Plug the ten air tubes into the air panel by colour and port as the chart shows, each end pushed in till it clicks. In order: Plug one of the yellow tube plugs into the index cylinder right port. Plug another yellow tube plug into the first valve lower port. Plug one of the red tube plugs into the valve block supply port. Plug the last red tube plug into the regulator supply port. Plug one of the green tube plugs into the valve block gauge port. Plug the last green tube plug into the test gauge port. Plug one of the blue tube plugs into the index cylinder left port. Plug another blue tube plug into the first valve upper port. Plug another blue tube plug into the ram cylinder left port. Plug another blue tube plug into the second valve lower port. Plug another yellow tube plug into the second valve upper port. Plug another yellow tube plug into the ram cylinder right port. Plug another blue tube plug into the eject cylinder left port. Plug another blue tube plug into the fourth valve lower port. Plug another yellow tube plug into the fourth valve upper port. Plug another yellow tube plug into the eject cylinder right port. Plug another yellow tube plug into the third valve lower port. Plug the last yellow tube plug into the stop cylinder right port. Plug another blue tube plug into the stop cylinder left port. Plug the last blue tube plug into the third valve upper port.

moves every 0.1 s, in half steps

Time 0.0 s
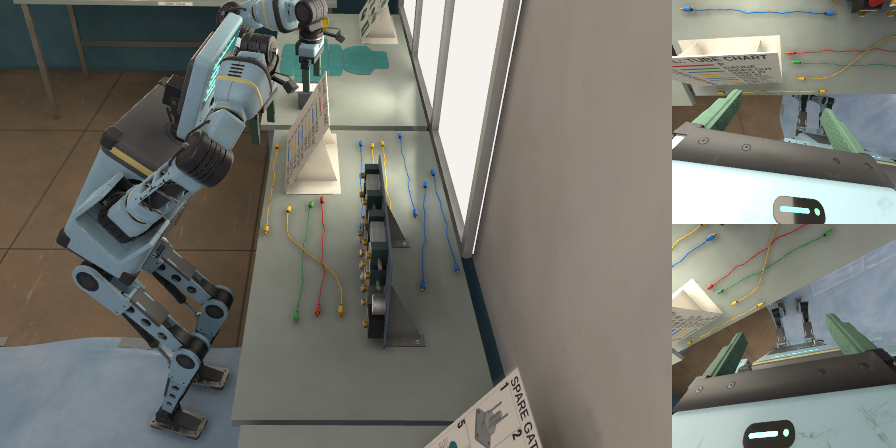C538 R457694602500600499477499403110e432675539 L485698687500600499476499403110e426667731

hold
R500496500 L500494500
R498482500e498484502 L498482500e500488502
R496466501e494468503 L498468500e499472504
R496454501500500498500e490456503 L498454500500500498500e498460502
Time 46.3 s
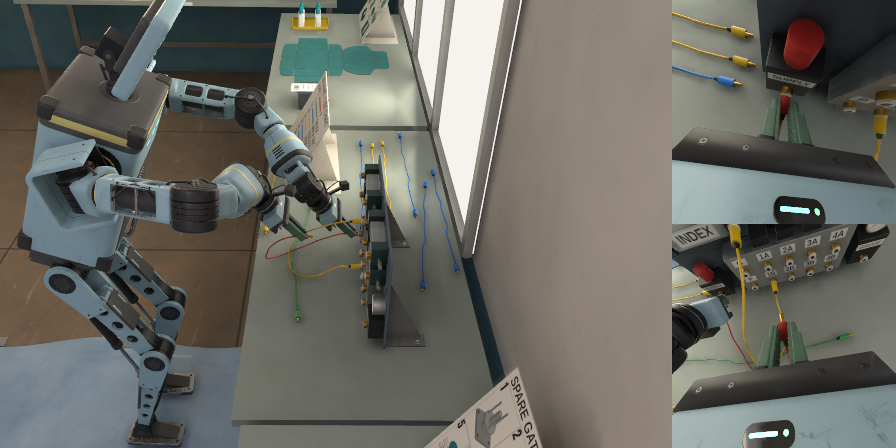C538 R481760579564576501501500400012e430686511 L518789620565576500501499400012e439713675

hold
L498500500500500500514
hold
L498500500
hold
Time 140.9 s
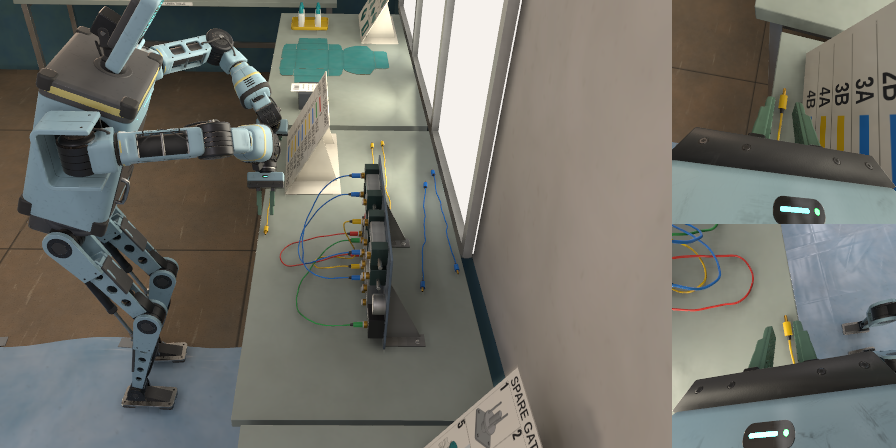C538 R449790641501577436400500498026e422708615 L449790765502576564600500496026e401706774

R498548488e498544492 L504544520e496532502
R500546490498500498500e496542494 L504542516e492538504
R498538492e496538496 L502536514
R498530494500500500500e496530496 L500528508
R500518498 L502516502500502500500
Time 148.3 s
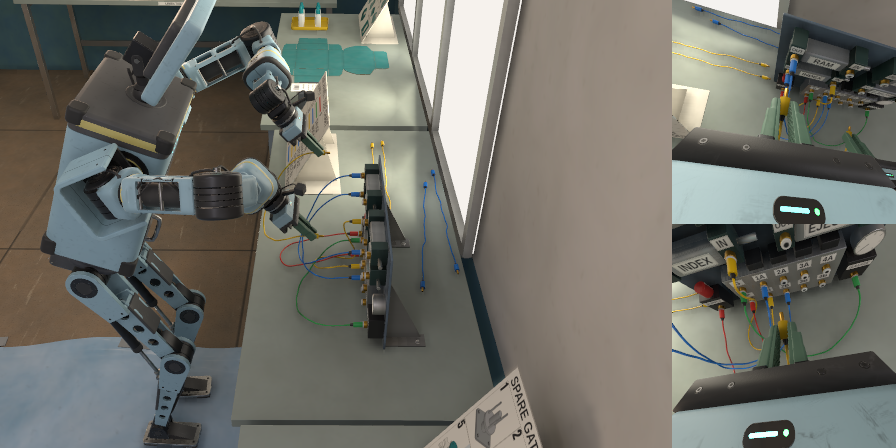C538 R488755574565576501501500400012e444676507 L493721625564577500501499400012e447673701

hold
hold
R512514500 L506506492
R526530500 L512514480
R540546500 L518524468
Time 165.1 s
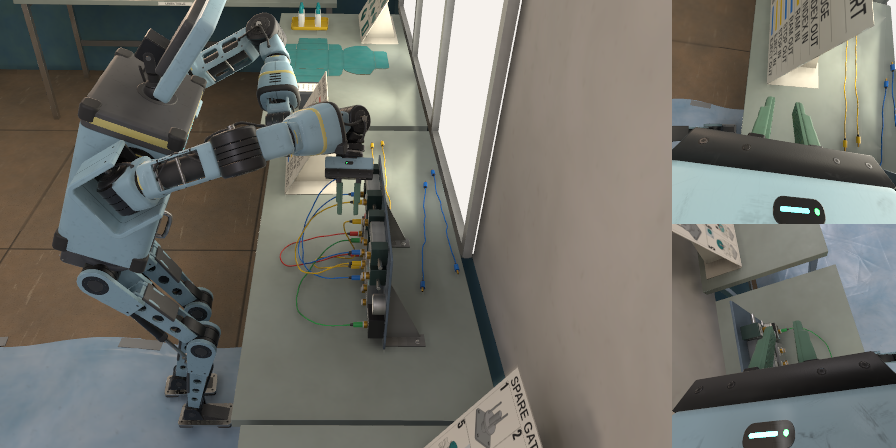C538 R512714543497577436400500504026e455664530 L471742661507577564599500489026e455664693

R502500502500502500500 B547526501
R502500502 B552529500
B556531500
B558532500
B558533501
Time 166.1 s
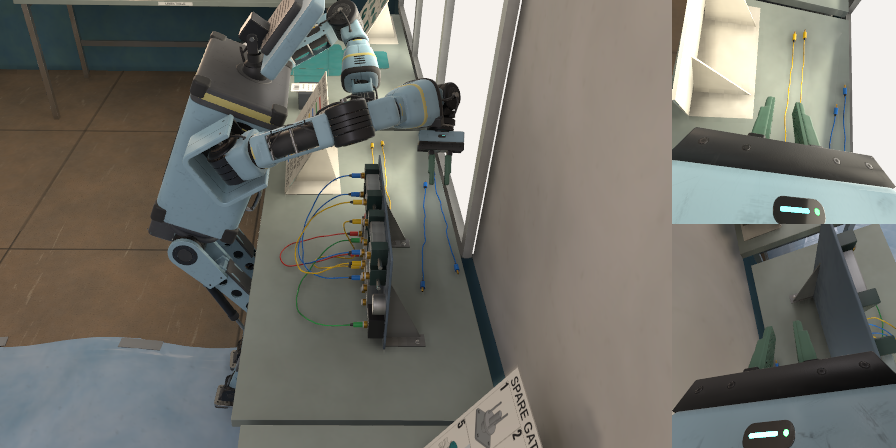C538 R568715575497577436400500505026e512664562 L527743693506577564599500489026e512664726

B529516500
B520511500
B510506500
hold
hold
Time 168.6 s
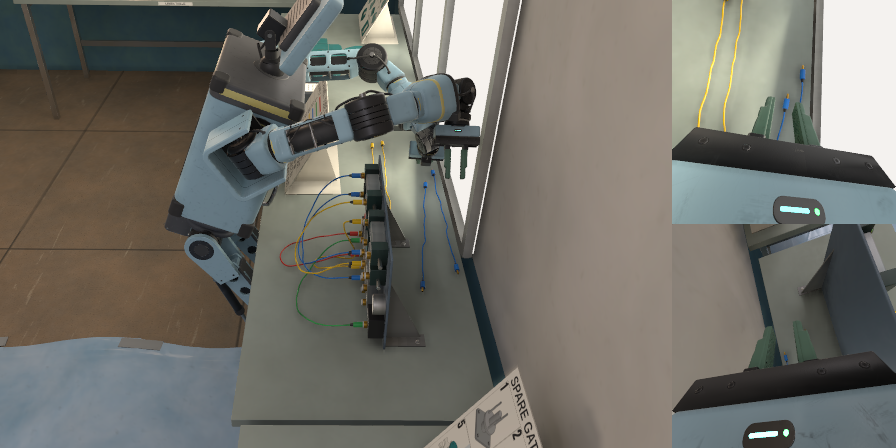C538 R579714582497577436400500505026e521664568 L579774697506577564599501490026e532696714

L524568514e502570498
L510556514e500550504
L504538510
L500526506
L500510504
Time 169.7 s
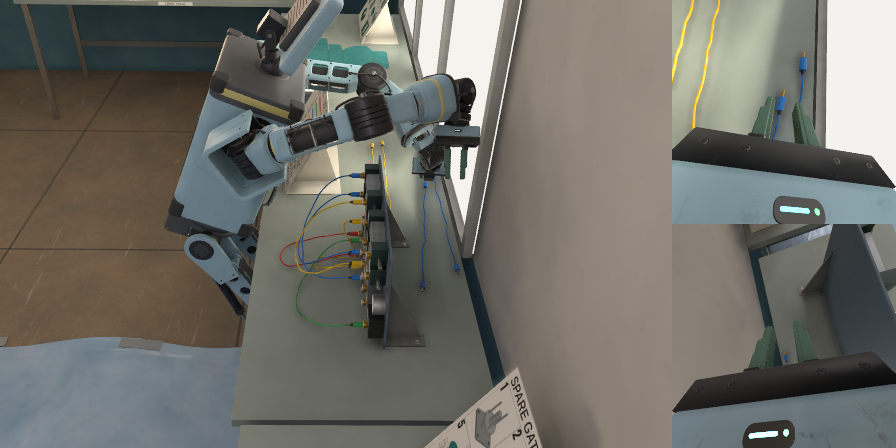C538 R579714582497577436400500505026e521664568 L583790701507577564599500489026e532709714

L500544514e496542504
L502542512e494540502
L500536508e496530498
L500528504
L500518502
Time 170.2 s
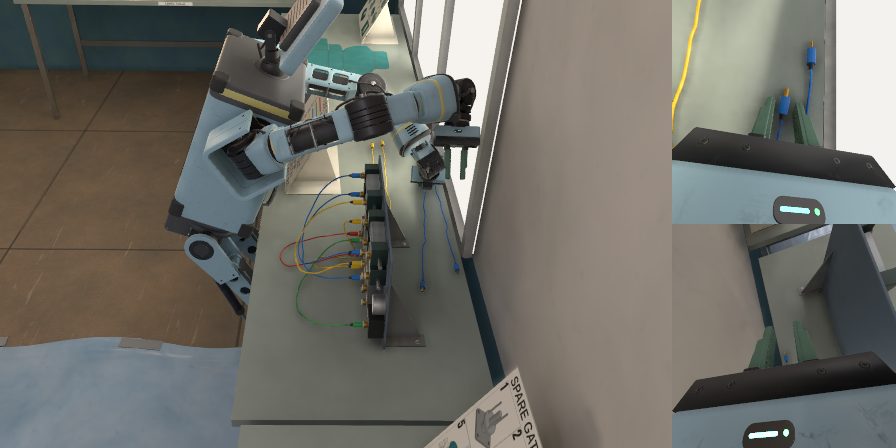C538 R579715582497577436400500505026e522664568 L583799703507577564599500489026e531718714

L500510500
hold
L500502500
L500502500500500500474
hold
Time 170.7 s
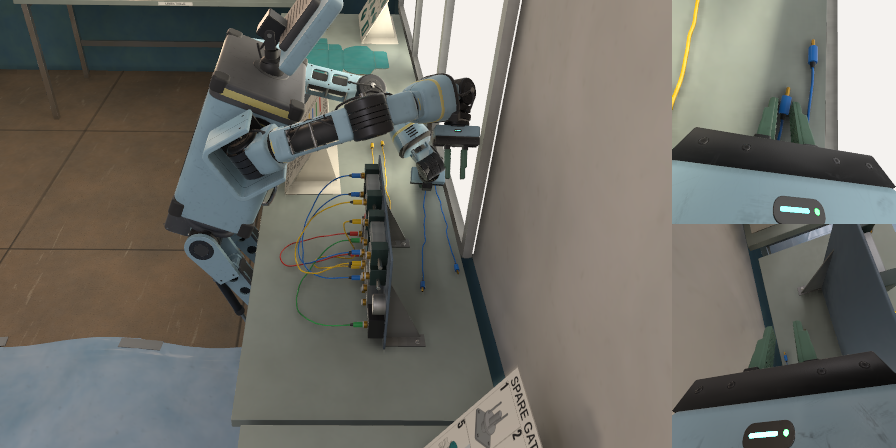C538 R578714582497577436400500505026e521664568 L583800703507577564599500489013e531719714

hold
hold
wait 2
L500488500
L498474506
L490470526
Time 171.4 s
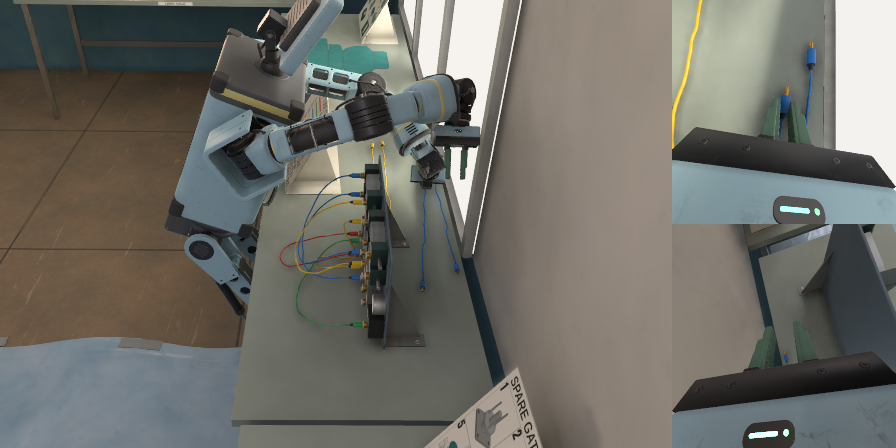C538 R579715582497577436400500505026e521664568 L583797704507577564599500489012e531716716

L478476544
L474482554
L474490552
L478494542
L484496530e494498536
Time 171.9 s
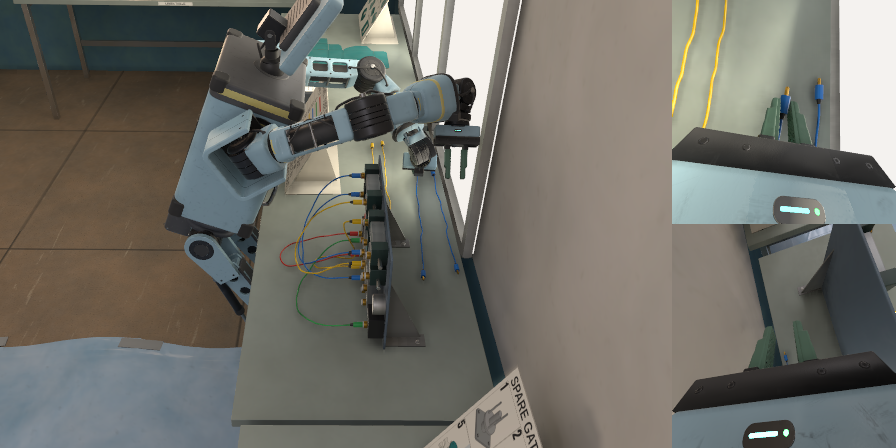C538 R579714582497577436400500505026e521664568 L576793716507577564599500489012e531710731

L492496516e496504520
Le498504508
hold
hold
hold
hold
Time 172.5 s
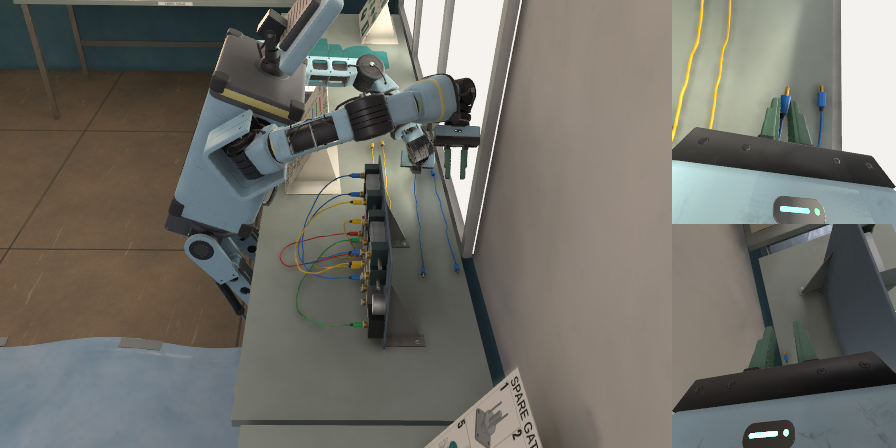C538 R579714582497577436400500505026e521664568 L575793718507577564599500489012e530711734

B500503500
B500508500
B499514500
B499519500
B499524500
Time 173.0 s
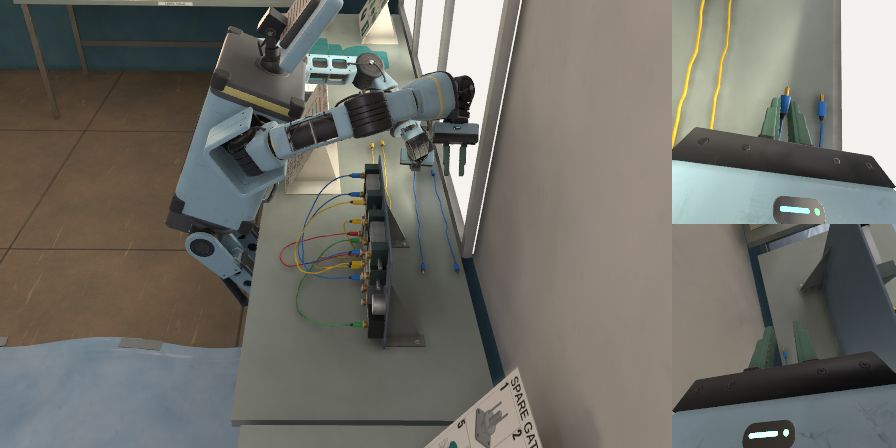C538 R578715586497577436400500505026e521664573 L575793722507577564599500489012e530711739

B499528500
B498531500
B498533500
L500500500 B498535500
B499536500
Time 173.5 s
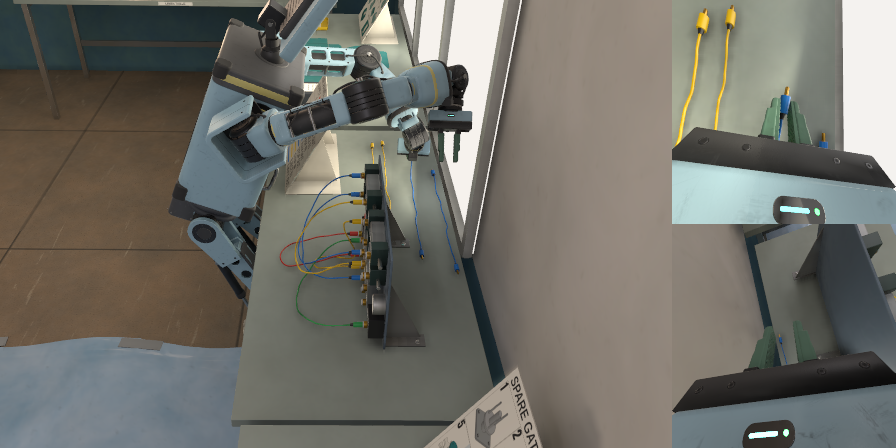C538 R577714604497577436400500505026e520664590 L574793740507577564599500489012e528711757

B499536500
B498535500
B498533500
B499529500
B499525500
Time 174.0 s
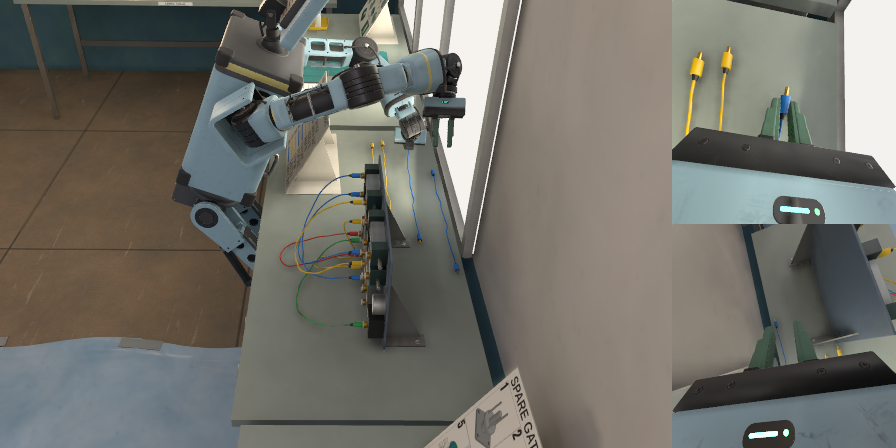C538 R576714623497577436400500505026e519664609 L573793759507577564599500489012e528711775

B499521500
B499517500
B500512500
B500506500
hold
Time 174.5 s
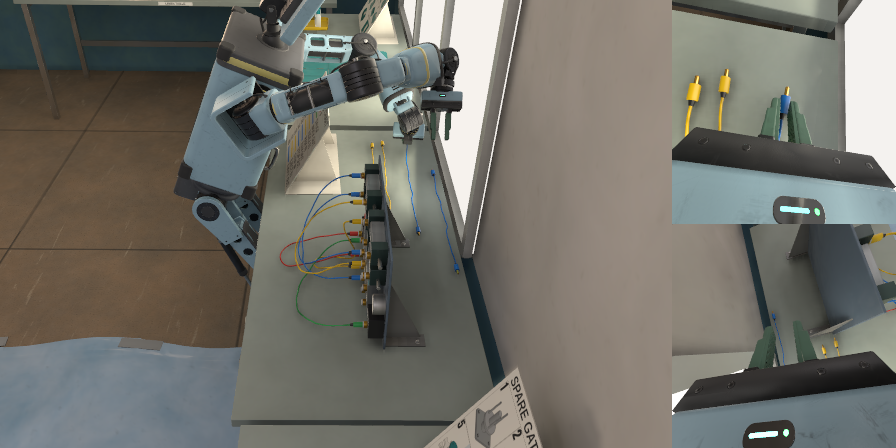C538 R576714631497577436400500505026e519664617 L573793767507577564599500489012e527711783

hold
hold
hold
hold
hold
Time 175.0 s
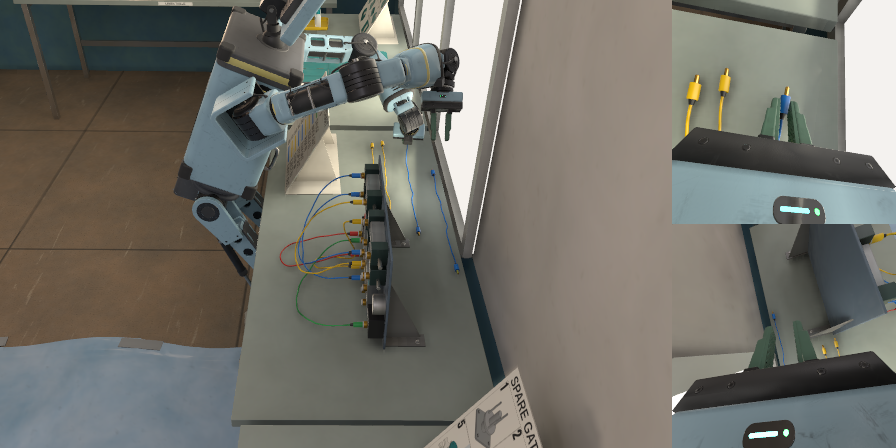C538 R576714631497577436400500505026e519664617 L573793767507577564599500489012e527711783

L500500500
hold
hold
R500516512 L500500506
R500536526 L498500514
R500556538 L498500520
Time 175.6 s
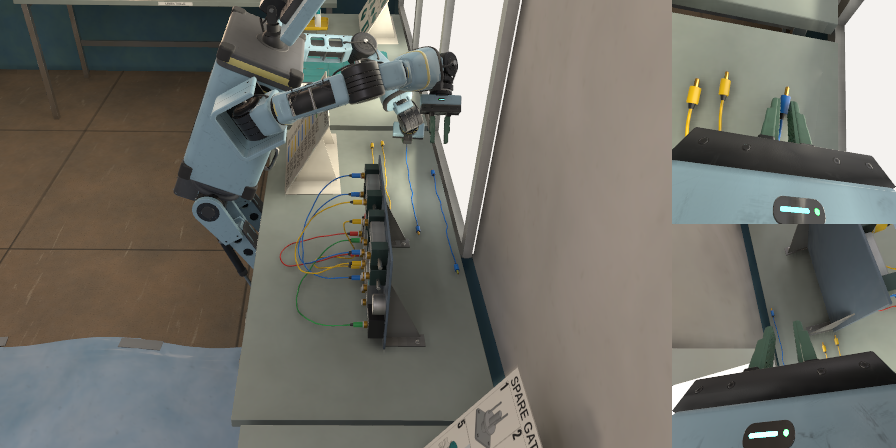C538 R576718633497577436400500505026e520666618 L572793768507577564599500489012e527711784

R500568546 L498500526
R500576552 L496500528
R500578556e522534544 L496500530
R498580558 L498500530
R498580556 L498500530
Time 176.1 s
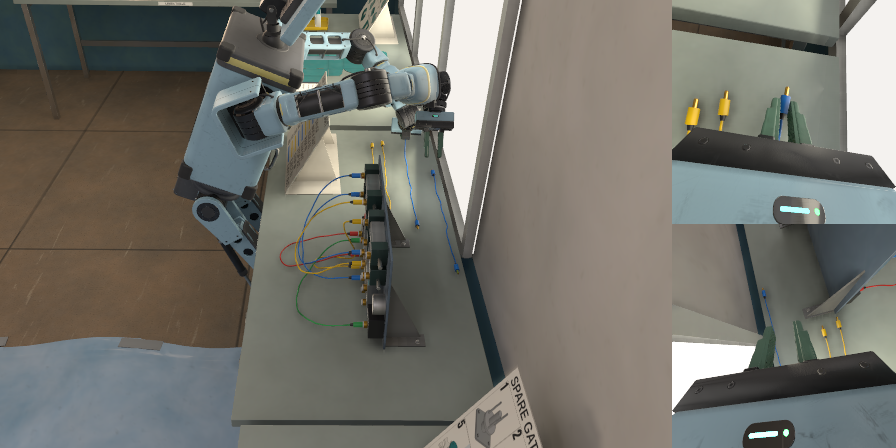C538 R575741649497577436400500505026e526675628 L572793777507577564599500489012e525710790

R500580556 L496500530
R500580556 L496498530
R498580556500500500500 L496500530
R498580556 L496500530
R500580556e504556562 L496500530e488508526
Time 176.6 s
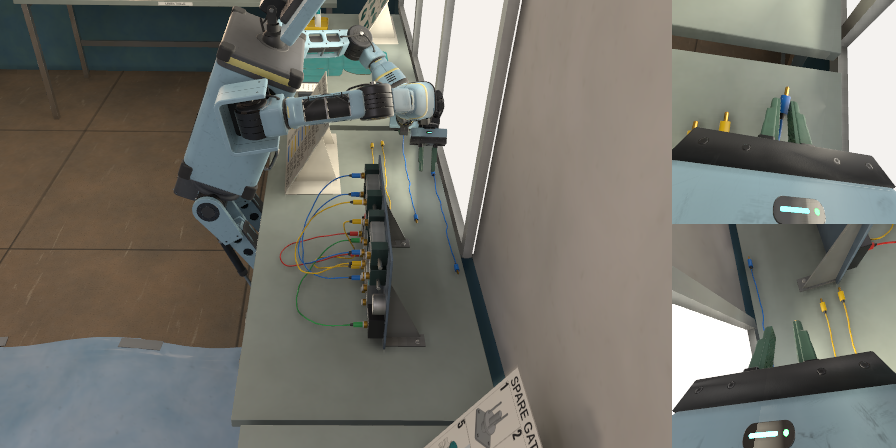C538 R575762664497577436400500505026e530691642 L570792785507577564599500489012e523709796

R500582550e500558562 L496500530e488508528
R498582534e498560546 L496500530
R498582514e496558528 L498498528
R500568496e498544512 L498498524
R500556488 L496502522
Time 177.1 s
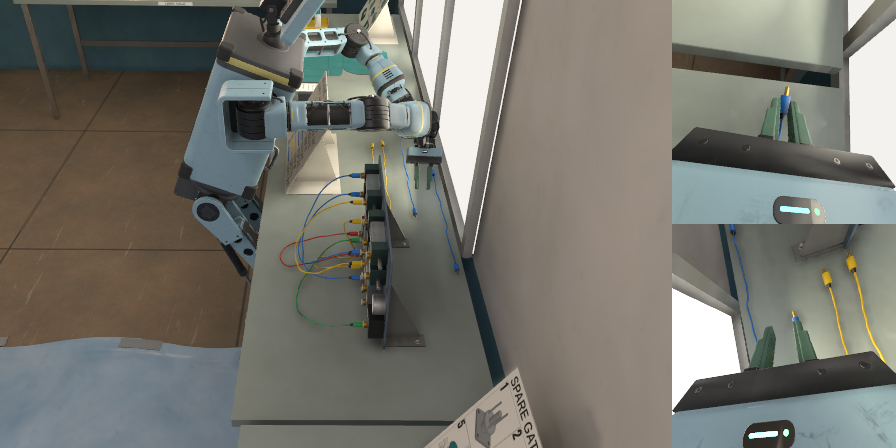C538 R574782670497577436400500505026e529706653 L570793791507577564599500489012e520709803

R500536490 L498500518
R500520494 L500498512
R500508496 L500500504
R500504498
hold
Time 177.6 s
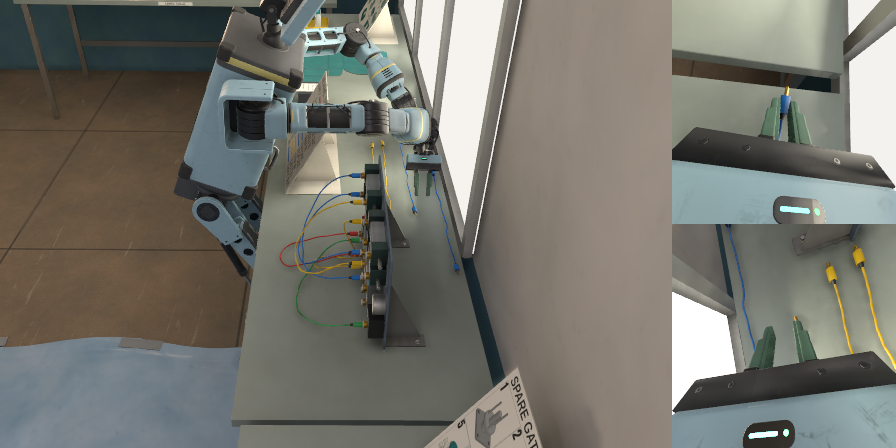C538 R574787668497577436400500505026e529710653 L569792794507577564599500489012e519709805

hold
hold
R490518500
R480536498500498500500
R476546496
R482544496498498500500
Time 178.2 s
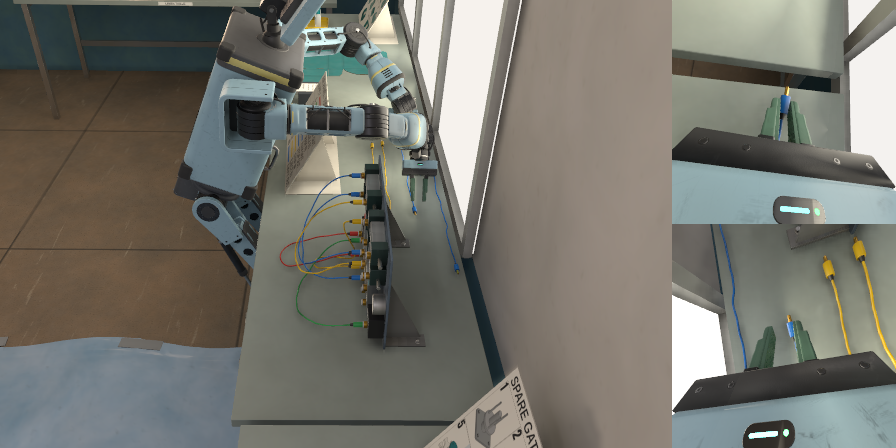C538 R571793668498577436400500504026e529713652 L569793794507577564599500489012e519709804

R486540496
R492530498e496526496 L500500502
R496520500e496520496
R500512500
hold
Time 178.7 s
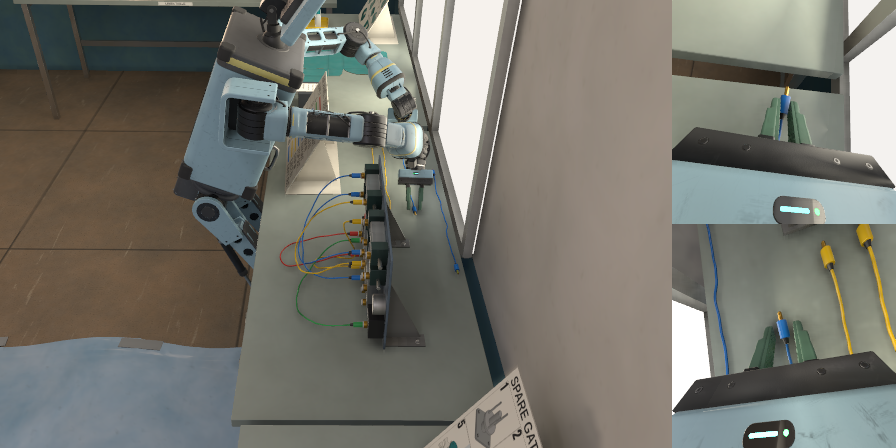C538 R569801667498576435400500503026e528719652 L569792794507577564599500489012e519709805

R500502500
hold
R500502500502500500474
hold
hold
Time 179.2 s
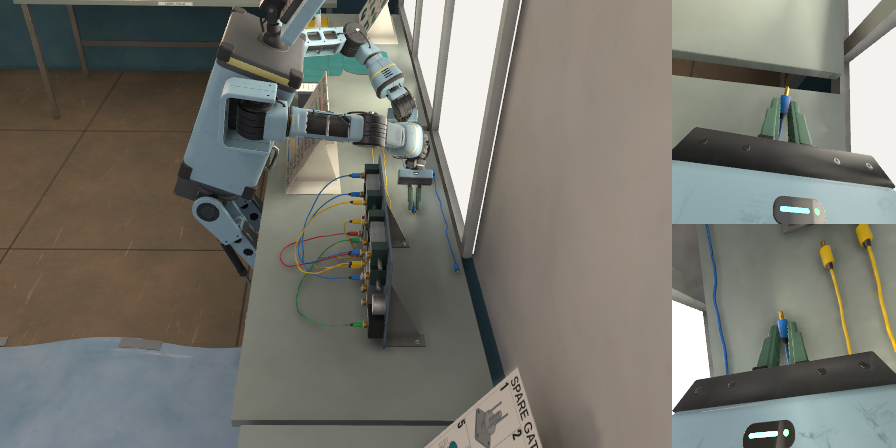C538 R569801667498577436400500503012e528719652 L569792794507577564599500489012e519709805

hold
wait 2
R502480504 L500480496
R502454508500498500500 L500456492
R500424510500494500500 L500434488500506500500
R498408512500486500500 L498424488500514502500
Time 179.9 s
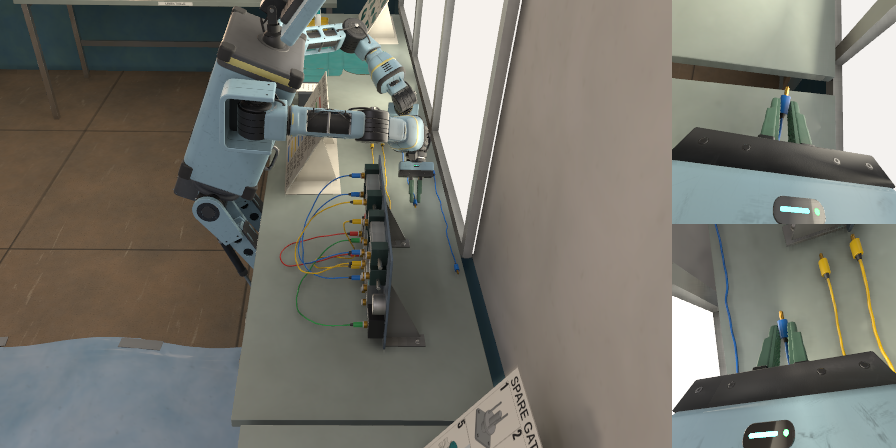C538 R569794668499577436400500502012e530712649 L569786793508577564599500489012e518705807

R498396514500476500500e508416476 L498424492500522502500e484448524
R498394512498470500500e502410476 L498432494500528500500e480448528
R498392510498466500500e496412470 L498434494500532500500
R496392510500464502500e492416470 L498434494500534500500
R498390512500466502500e486416472 L498432492500534500500
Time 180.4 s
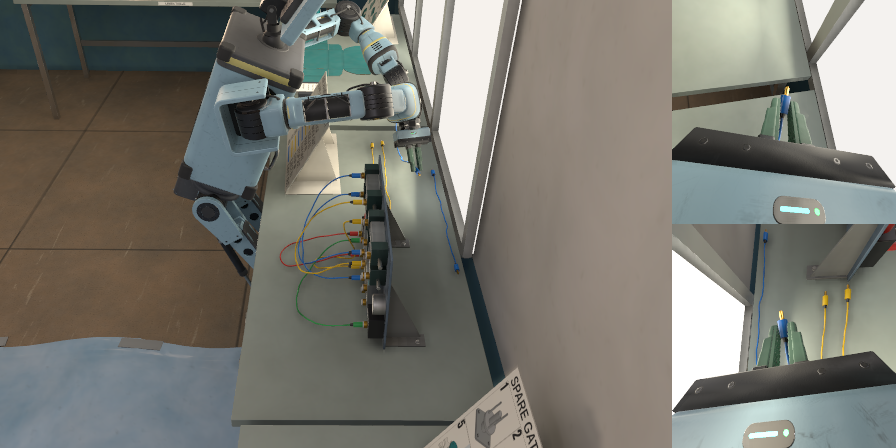C538 R568763672518576438404500473012e530689642 L569765791525577559592500461012e512691814

R496392512500466500500e484424474 L496436492500532502500
R496394512500464500500e480426472 L498436494500532502500
R498394512500464500500 L498434492500532500500
R498404514500464500500 L496436492500532500500
R498414514498462500500 L496436492500534500500
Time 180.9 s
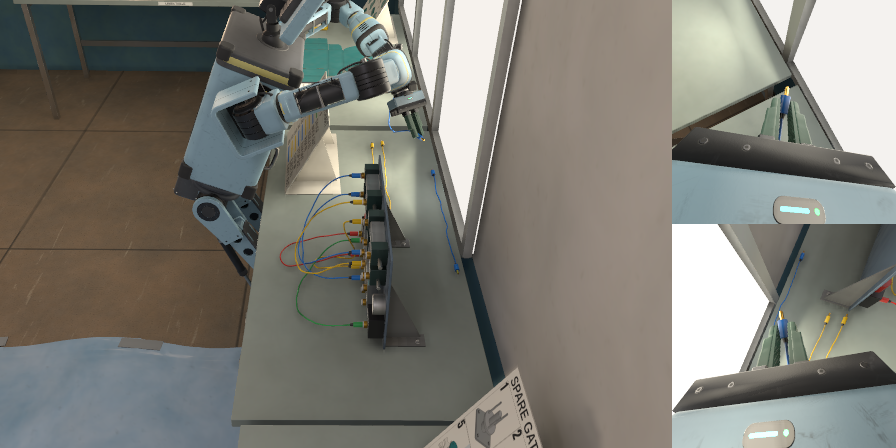C538 R568737675536577446416500445012e524670634 L568749789540577550578500437012e503683822

R498418514498462500500 L496434492500534500500
R496426516500464500500e474456472 L496434492500532500500
R496434514500464500500e474460472 L496436492500532500500
R494442516500462500500e476468470 L496434490500532500500
R496448516500462500500 L496432490500532500500
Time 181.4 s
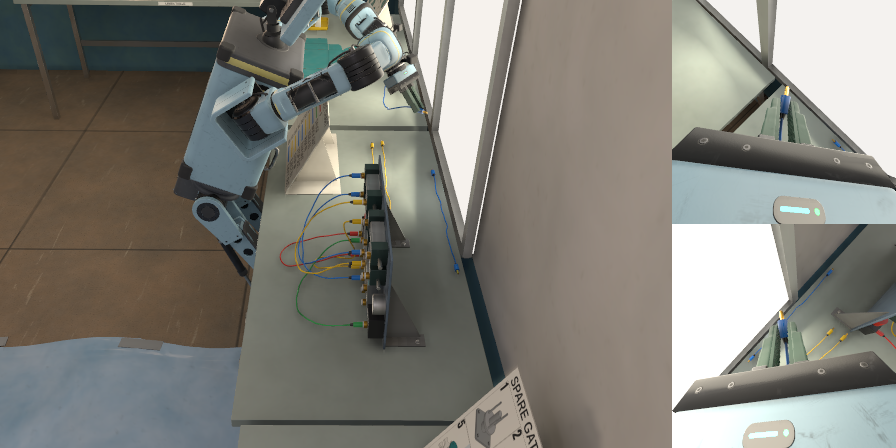C538 R567716679552576462441500419012e518659626 L567731787554577535554500416012e491678830

R496456516500462500500 L496436490500534502500e462486520
R496462516500464500500 L496436492500534502500e462486518
R494466514500464500500 L494434492500532500500
R494470514500462500500 L494434490500532500500
R494468516500462500500 L494434490500532500500e478506514
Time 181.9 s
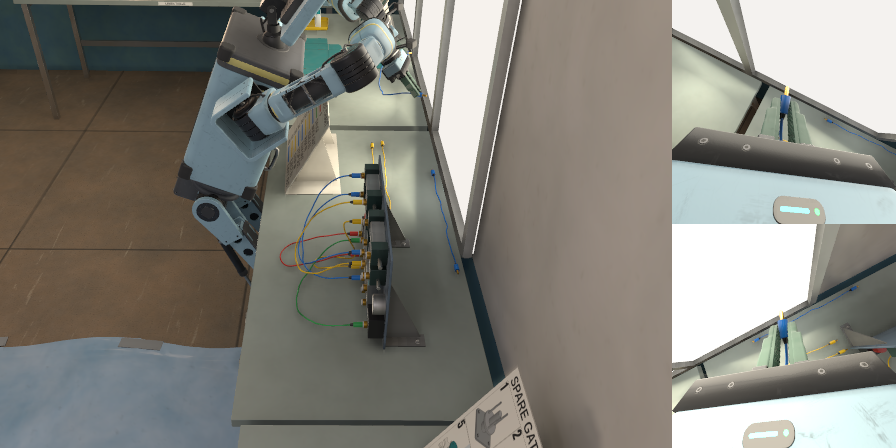C538 R565704684563576485477500403012e514656617 L565711784562577515523500403012e482676835

R494472514500468500500 L494444492500530500500e484510512
R496476512502474500500 L496454494500524500500
R496484510500480500500 L498464496500518500500
R498490506500484500500 L498476496500514500500
R498494504 L498486498
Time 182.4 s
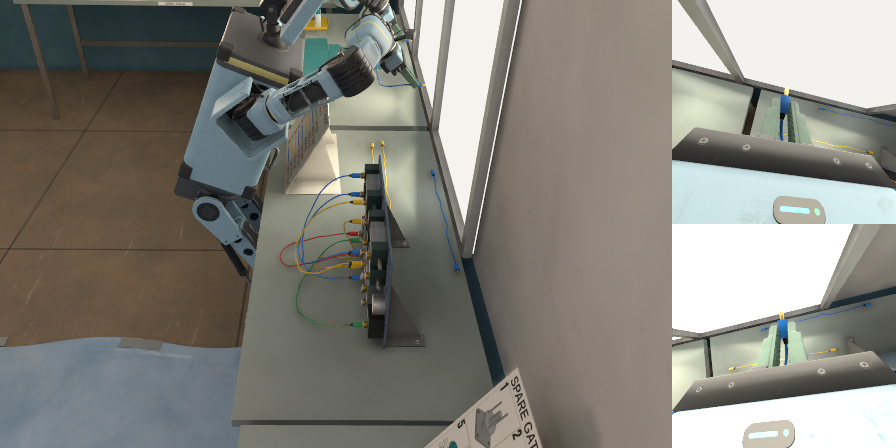C538 R563699687565576499499500400012e512656611 L564699782564577502503500400012e479677837

hold
R500500500
hold
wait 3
B498497500
B496494500
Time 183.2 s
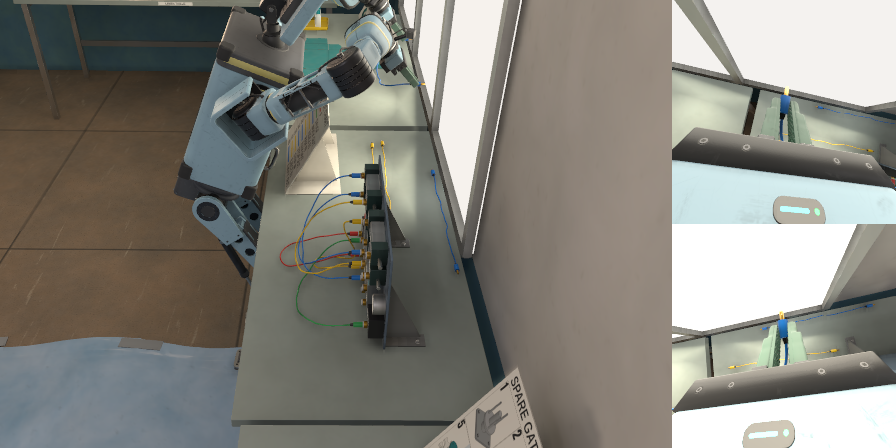C538 R563699687565576500501500400012e512656611 L564698782564577501501500400012e478677836

B494491500
L498498496 B493488500
B491485500
B489483500
B487480500
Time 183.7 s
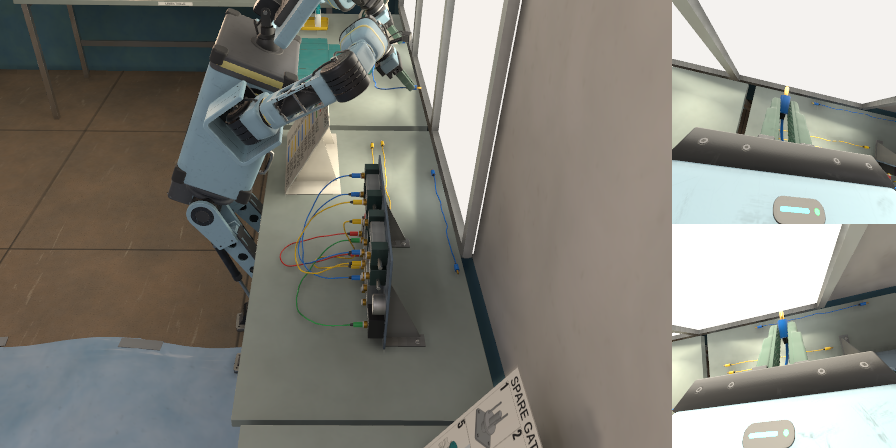C538 R559699680565576500501500400012e508656604 L559698775564577501501500400012e474677829

B485478500
B484475500
B483473500
B481471500
B480469500
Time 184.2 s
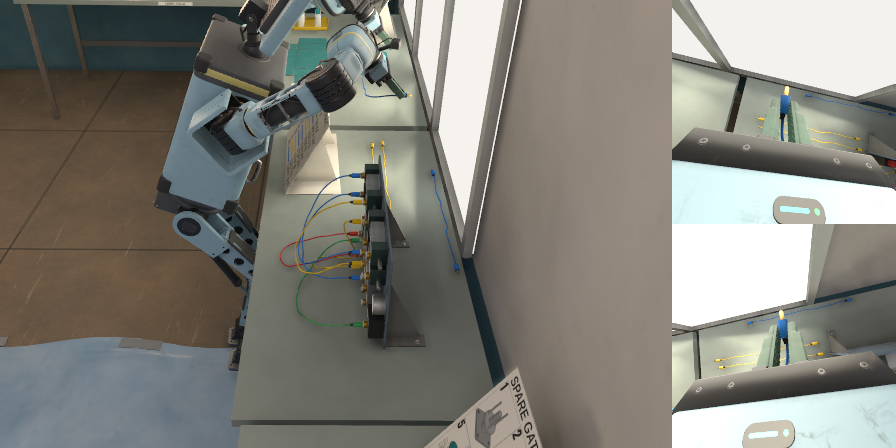C538 R551699667565576500501500400012e499656590 L552698762564577501501500400012e465677815

B479467500
B478466500
B477464500
B476463500
B475462500
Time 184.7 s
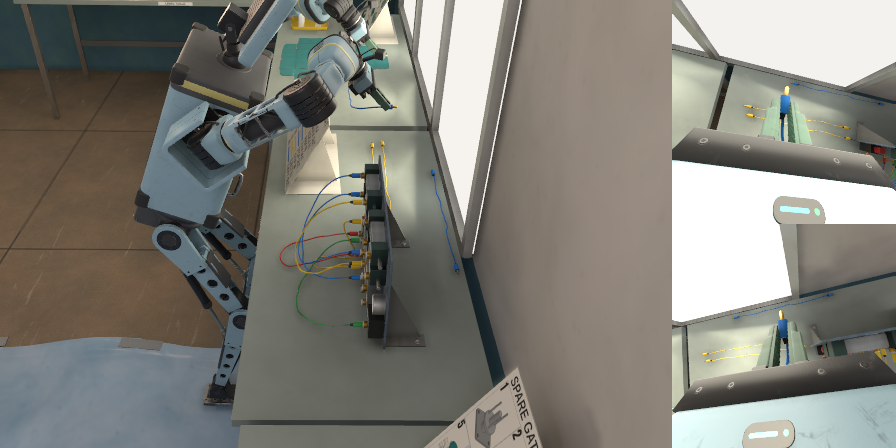C538 R538699647565576500501500400012e487656571 L538698741564577501501500400012e453677796

B475461500
B475461500
B474461500
B474461500
B475460500
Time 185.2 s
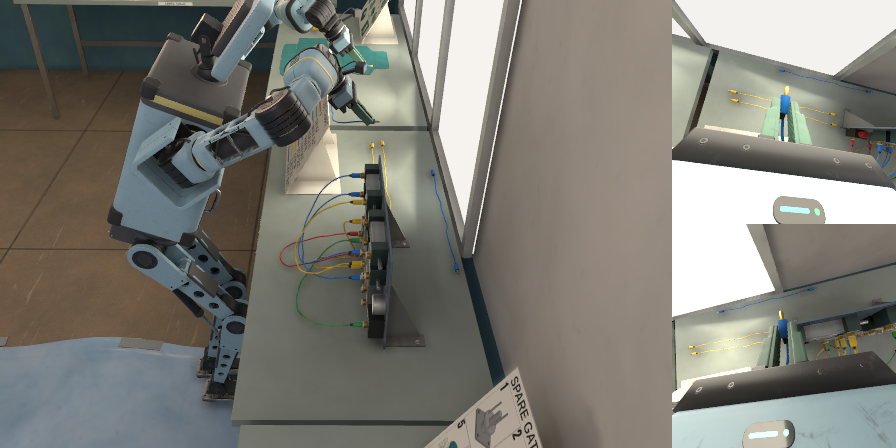C538 R526699627565576501501500400012e473656549 L526698722564577501501500400012e439677775

B475461500
B475462500
B476463500
L500500502 B477463501
B477464501
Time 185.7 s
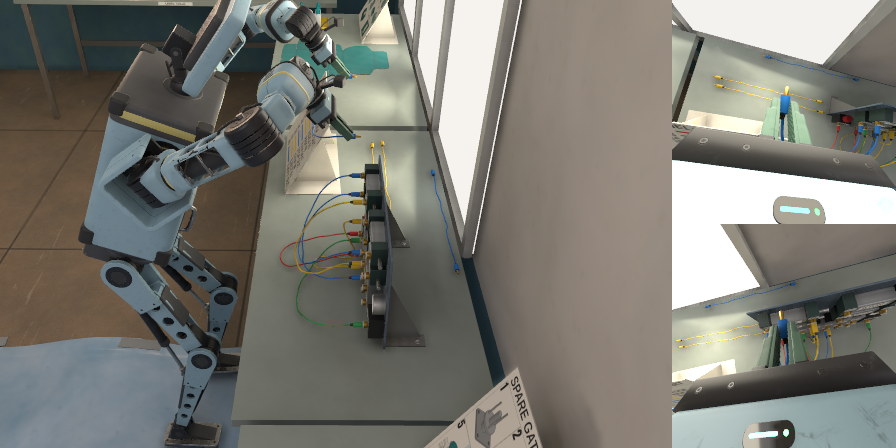C538 R512698606565576501501500400012e460656528 L513698701564577501501500400012e426677754

B478466500
B479468499
B481470500
B482472500
B483475500
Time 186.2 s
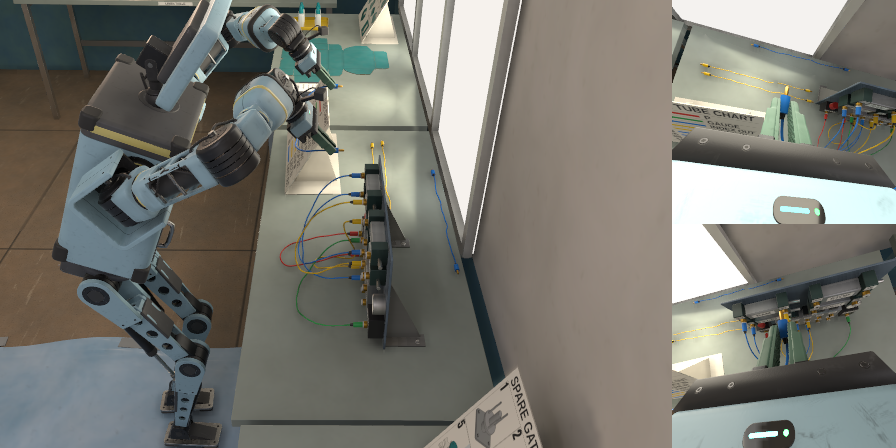C538 R501698588565576501501500400012e449656511 L501698683564577501501500400012e415677736

B485477500
B487479500
B488481500
B490484500
B492487500
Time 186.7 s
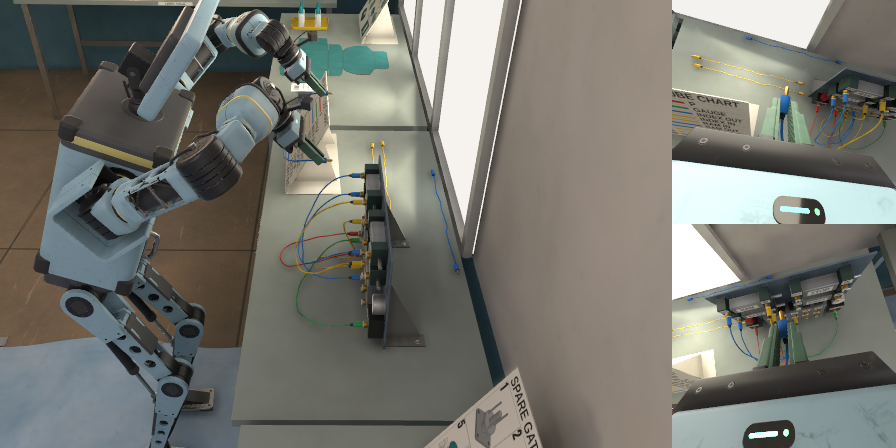C538 R494699576565576501501500400012e442656500 L494698671564577501501500400012e409677725

B493490500
B495493500
B497496500
hold
hold
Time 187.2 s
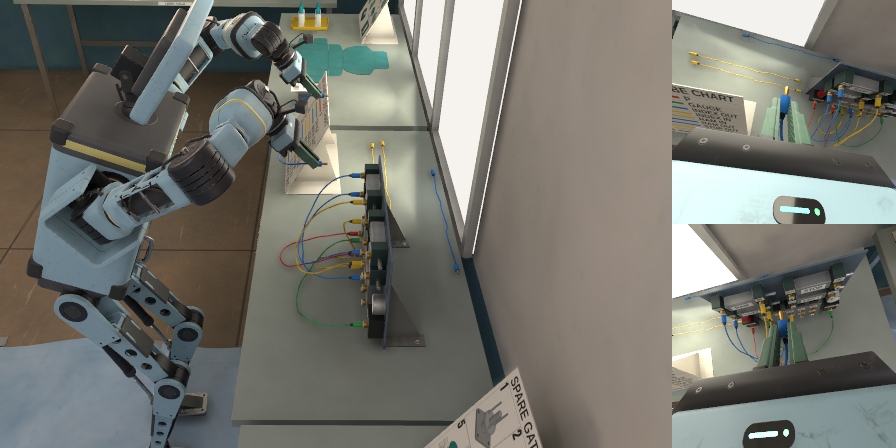C538 R491698572565576501501500400012e440656496 L491698667564577501501500400012e406677722

R502518496 L510508484
R504538490 L520514462
R508560482 L530520440
R510572478 L538524428
R508582478e512534482 L542530420e562478450
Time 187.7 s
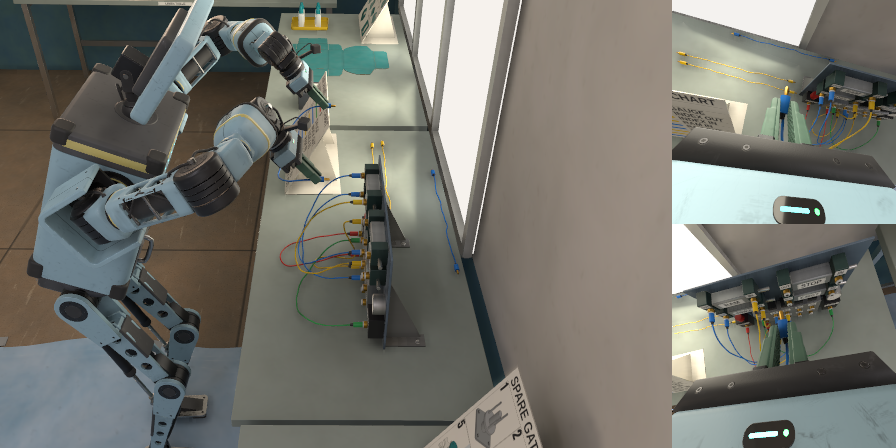C538 R492708570565576501501500400012e442662493 L496702658564577501501500400012e416674715

R508584478e512534484 L540530416e562478442
R508586478e514540484 L536528412e562482436
R510588476e514544484 L530530410e560490436
R510586476e512544486 L518528406e556490432
R508586478e512546488 L506526404500502498500e548488432
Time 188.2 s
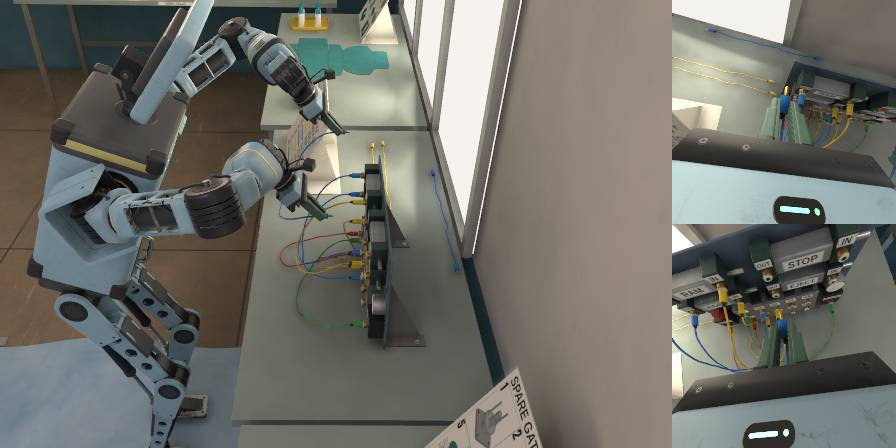C538 R495734563564576501501500400012e446673489 L507711632564577501501500400012e433669698

R508586476e512548488 L490524404
R508586476 L480518406
R508586476498500500500 L468516408e532488430
R510582478 L462512410e526484430
R508586476 L456514410e522484428
